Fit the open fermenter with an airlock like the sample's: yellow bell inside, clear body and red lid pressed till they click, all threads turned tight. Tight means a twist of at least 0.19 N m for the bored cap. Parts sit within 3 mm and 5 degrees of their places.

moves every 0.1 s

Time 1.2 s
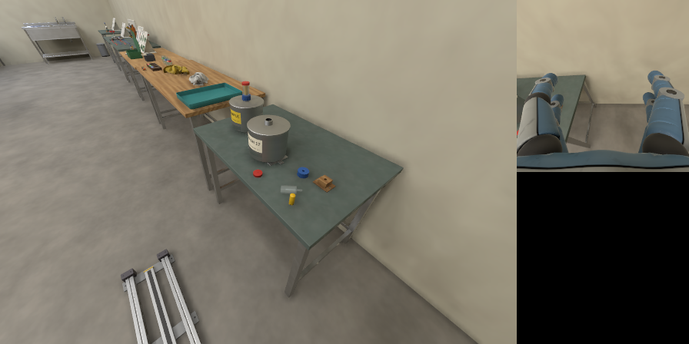C542 R607518266565537566566514426126t518426647i518574647m482574647r482426647e499486158 E554541

hold
B500503503
B500509510
B500519520
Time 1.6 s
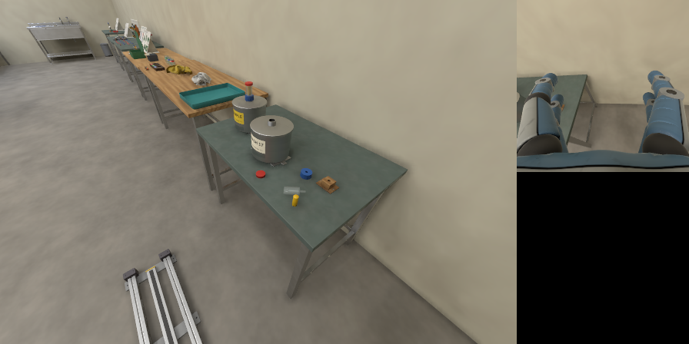C541 R607518266565537566566514426126t518426647i518574647m482574647r482426647e500486157 E554541

B500529531
B500539541
B501548550
B504556557
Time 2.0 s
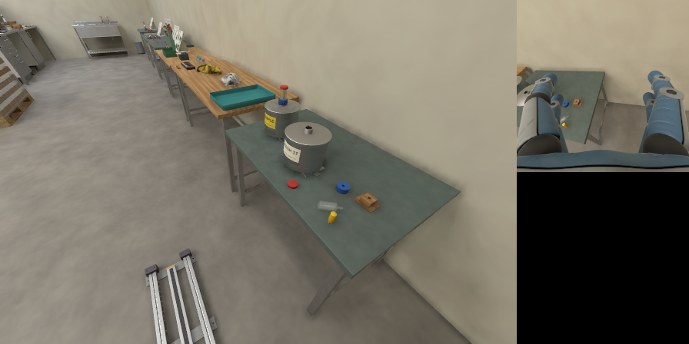C542 R607518266565537566566514426126t518426647i518574647m482574647r482426647e501486155 E554541

B507562564
B509566568
B513569572
B517570573
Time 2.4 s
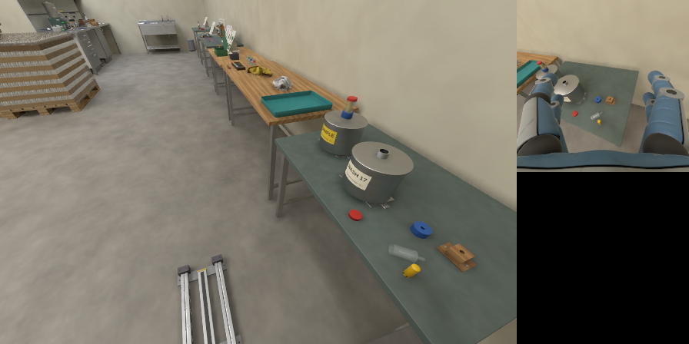C542 R607518266565537566566514426126t518426647i518574647m482574647r482426647e500486154 E554541

B521569573
B524566571
B526561568
B526555563
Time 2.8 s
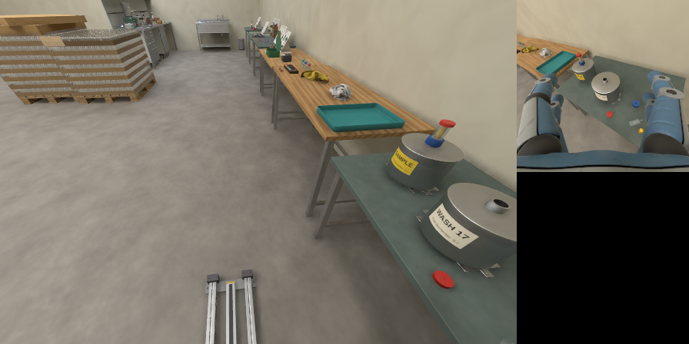C542 R607518266566537566566513426126t518426647i518574647m482574647r482426647e499486154 E554541

B526548557
B524540549
B521532540
B517523531
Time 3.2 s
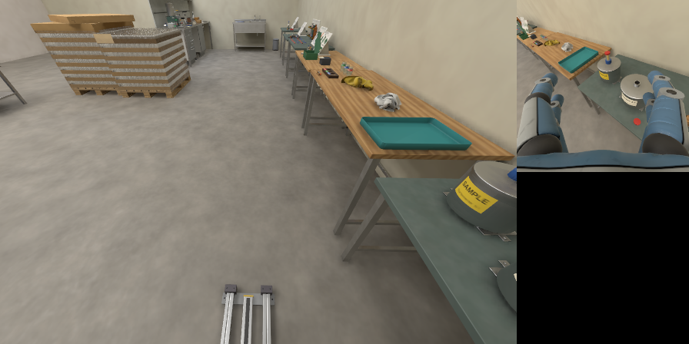C542 R607518266566537566566513426126t518426647i518574647m482574647r482426647e499486156 E554541

B512515520
B505507510
hold
hold
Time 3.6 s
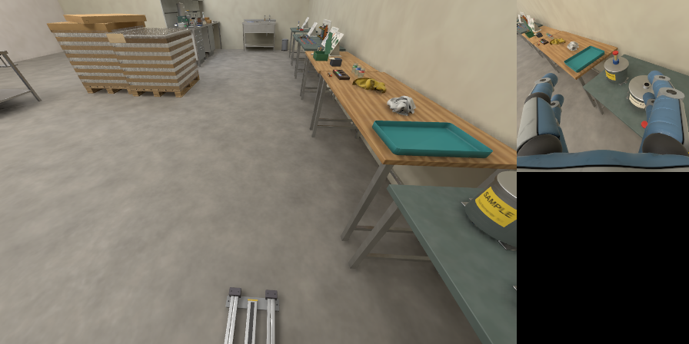C542 R607518266566537566566514426126t518426647i518574647m482574647r482426647e499486158 E554541

hold
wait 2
E490499
E470497
E440494
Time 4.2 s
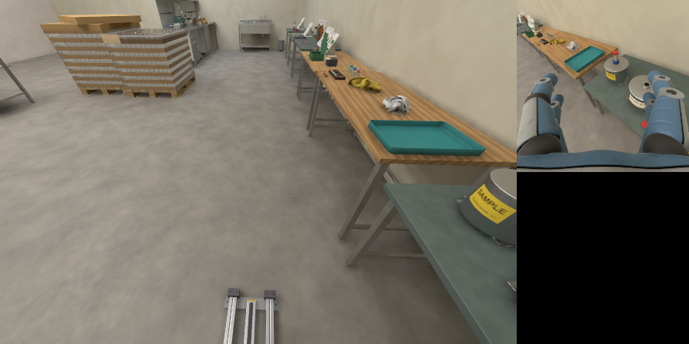C541 R606518270563537568569514429126t518426647i518574647m482574647r482426647e502486158 E552541

E409490
E380487
E357484
E340483
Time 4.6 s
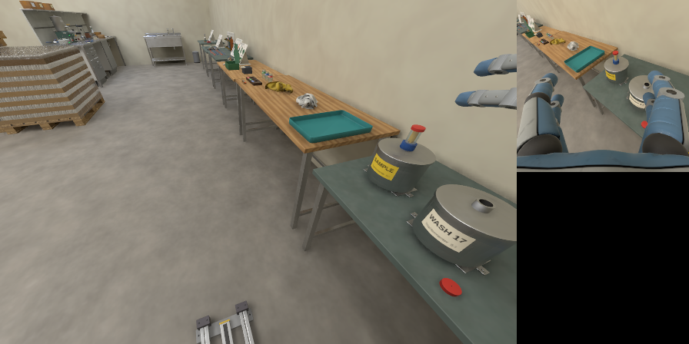C539 R579519310529537588592514464126t518426647i518574647m482574647r482426647e531487165 E528539

E331482
E330482
E337482
E352484
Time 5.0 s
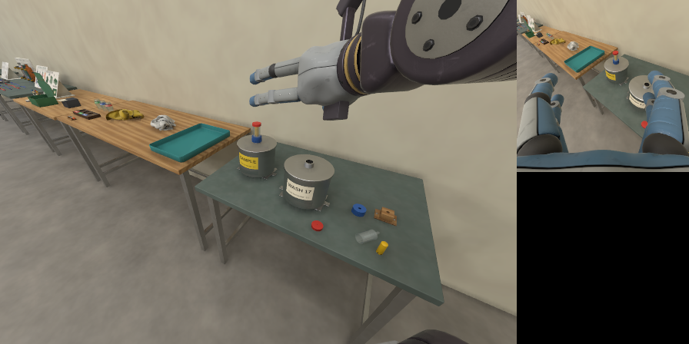C534 R506520342465537586594514532126t518426647i518574647m482574647r482426647e564489200 E487534

E375486
E404490
E437493
hold
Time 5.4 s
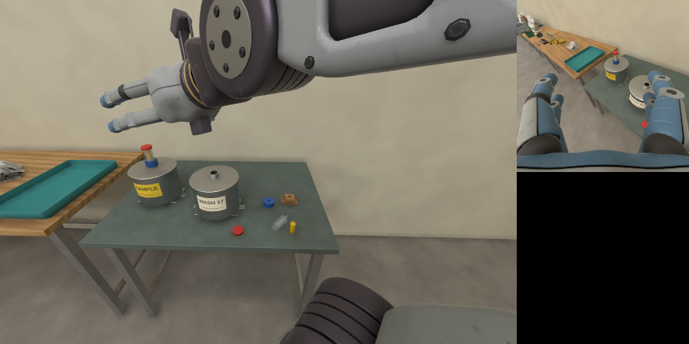C531 R455522333431537562570514570126t518426647i518574647m482574647r482426647e569490231 E461531

hold
hold
hold
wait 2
R500502502500500499500
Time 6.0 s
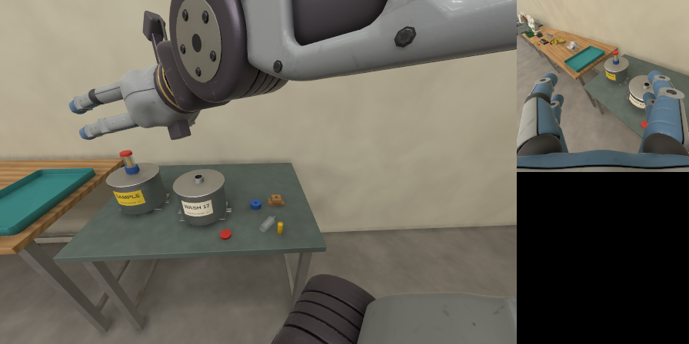C531 R449522330428537558566514574126t518426647i518574647m482574647r482426647e569490234 E458531

R501511510501501495500t500504500i500496500m500496500r500504500
R502522520501501489500t500507500i500493500m500493500r500507500
R504535530502501483500t500510500i500490500m500490500r500510500
R507543537502501478500t500510500i500490500m500490500r500510500
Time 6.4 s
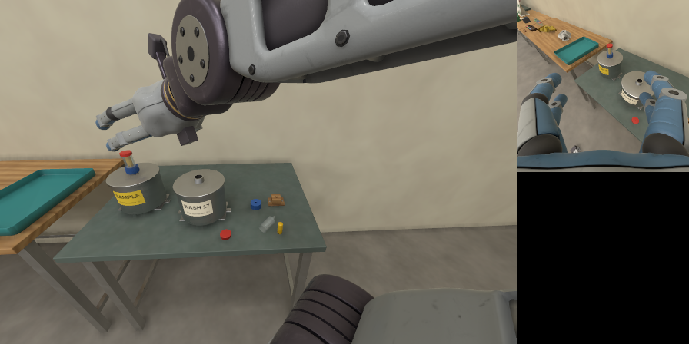C531 R450530337434546559568503573117t518434647i518566647m482566647r482434647e561485236 E458531

R511549542502499474500t500508500i500490500m500490500r500510500
R514550544502497472500t500506500i500490500m500490500r500510500
R518552544501494472500t500505500i500489500m500489500r500511500
R521552543500491471500t500506500i500489500m500489500r500511500
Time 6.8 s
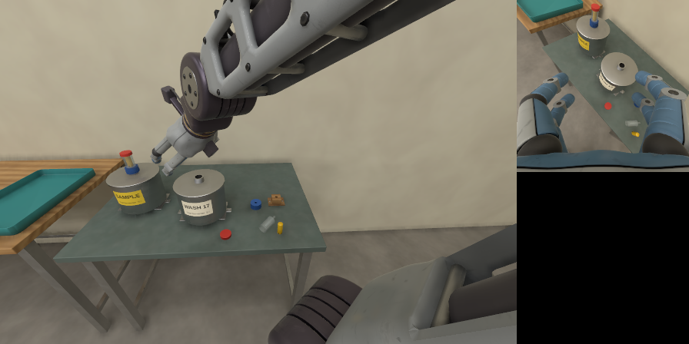C531 R456551354453566558560477576094t518443647i518553647m482553647r482447647e541476248 E458531

R524551543499487470500t500507500i500490500m500490500r500510500
R526551542499484469500t500508500i500496500m500496500r500504500
R528551541498480470500t500508500i500496500m500496500r500504500
R529550540497476471500t500498500i500499500m500499500r500501500
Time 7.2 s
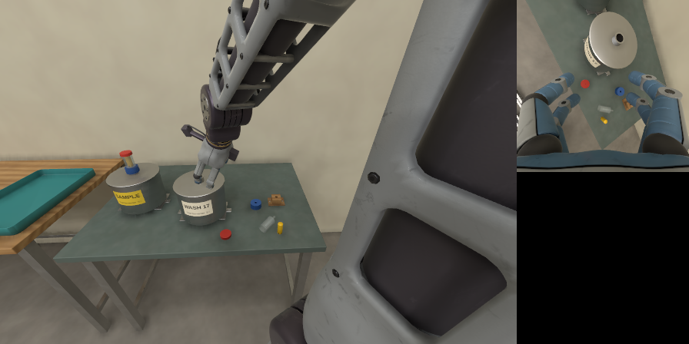C531 R467573371472584547527459587077t518453647i518545647m482545647r482455647e524472269 E458531

R528548539495472473500t500506500i500483498m500484498r500517498
R527546537494469475500t500499500i500499500m500499500r500501500
R526543535494466477500t500503500i500502500r500498500
R524540534494465480500t500502499
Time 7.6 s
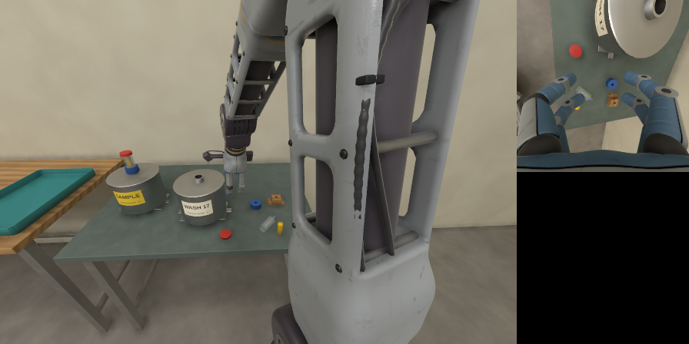C531 R479593386487594531474467591070t518454647i518540647m482540647r482460647e514475296 E458531

R522538533494464483500
R520537532494463485500t500502500
R518535530494461487500
R516533530494461489500
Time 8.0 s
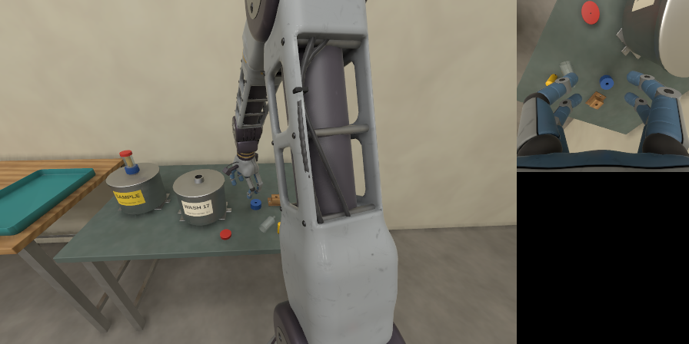C531 R488608398495598517426485565070t518457647i518543647m482543647r482457647e510484318 E458531

R514532529494461491500
R512531528494460493500
R511531528495460495500
R509531528496460496500
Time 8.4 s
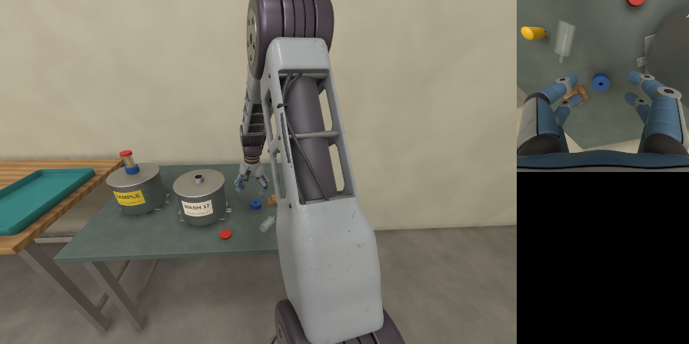C531 R494621410498600506401497516070t518457647i518543647m482543647r482457647e509495336 E458531

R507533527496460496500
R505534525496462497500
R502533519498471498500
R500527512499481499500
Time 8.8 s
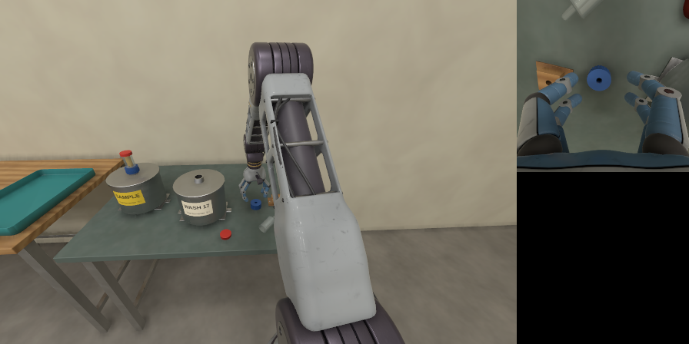C531 R496635419500600500406500465070t518457647i518543647m482543647r482457647e508508350 E458531

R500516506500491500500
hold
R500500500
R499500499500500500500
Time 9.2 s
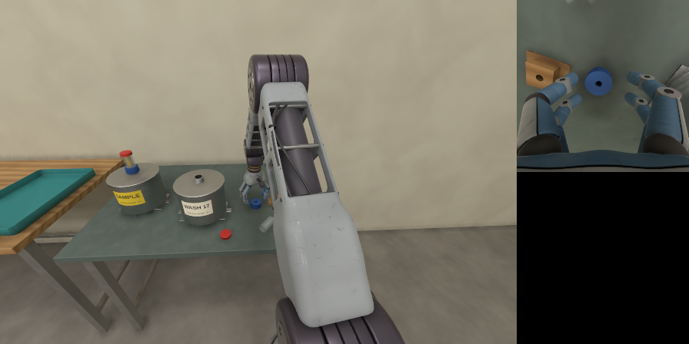C531 R496639421500600500409500458070t518457647i518543647m482543647r482457647e508511352 E458531

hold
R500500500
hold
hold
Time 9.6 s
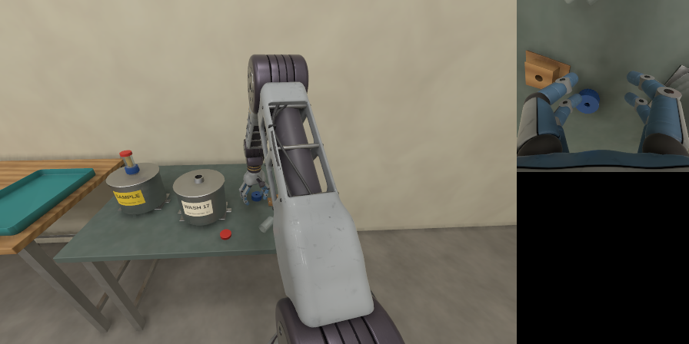C531 R496639421500600500409500458070t518457647i518543647m482543647r482457647e508511352 E458531

R501500511
R502501522500501500500
R503502530
R504502531500502500500
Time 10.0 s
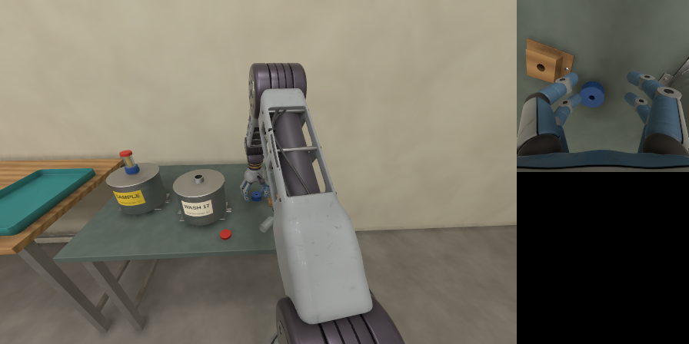C531 R496640428500600500409500458070t518457647i518543647m482543647r482457647e508516356 E458531

R503502528
R502501522
R501500513
hold
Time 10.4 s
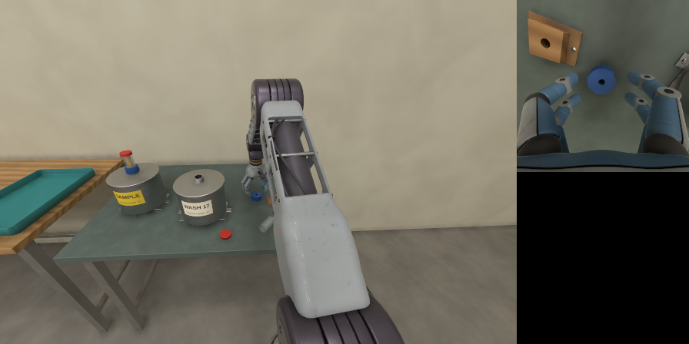C531 R498640437500600499409500460070t518457647i518543647m482543647r482457647e509523361 E458531

hold
hold
R500505501t500503500i500497500m500497500r500503500
R500511501t500505500i500495500m500495500r500505500
R500515501
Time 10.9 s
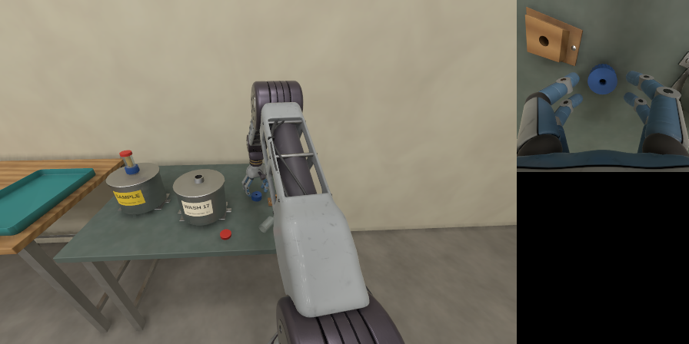C531 R498642438500600499409500460065t518459647i518541647m482541647r482459647e509524361 E458531

R500515500t500505500i500495500m500495500r500505500
R500514500t500505500i500495500m500495500r500505500
R500512500t500505500i500495500m500495500r500505500
R500509500t500505500i500495500m500495500r500505500
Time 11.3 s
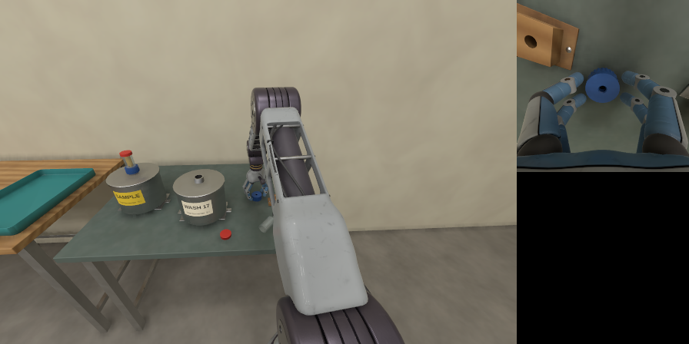C531 R498648438500600499409500460054t518466647i518535647m482535647r482465647e509527363 E458531

R500506500t500505500i500495500m500495500r500505500
R500503500t500506500i500495500m500494500r500505500
Rt500506500i500495500m500494500r500505500
Rt500506500i500495500m500494500r500505500
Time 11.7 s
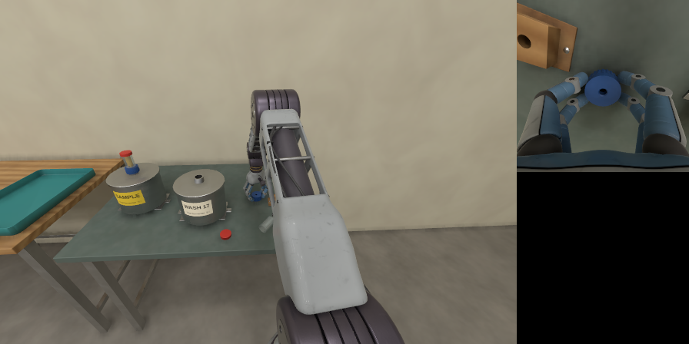C531 R498650438500600500409500460041t518472647i518529647m482529647r482471647e508528364 E458531

Rt500506500i500494500m500494500r500505500
Rt500500499i500499500m500499500r500505500
Rt500500499m500500499r500506499
R500501500t500504499i500497499m500496499r500502499
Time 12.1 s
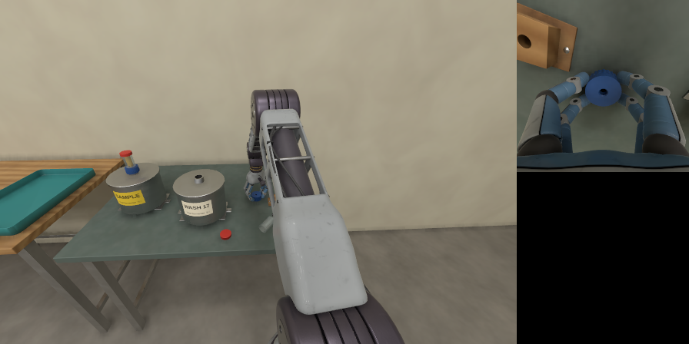C531 R498650438500600500409500460039t518473647i518528647m482528647r482475647e508528364 E458531

Rt500514497i500483495m500482495r500514496
Rt500520494i500472490m500471490r500524491
Rt500520493i500471489m500471489r500525490
Rt499520493r500525490
Rt499520492r500526489
Rt499521492i500472489m500471488
